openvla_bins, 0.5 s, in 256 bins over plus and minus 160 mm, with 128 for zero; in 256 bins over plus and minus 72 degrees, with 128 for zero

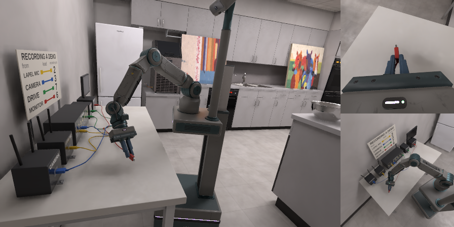R -180 179 766, 38 88 -28, -74 11 -67, 10. Base. Camera 470, 8 -95 -29

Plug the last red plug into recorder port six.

100 79 156 114 150 157 0 128 128 128
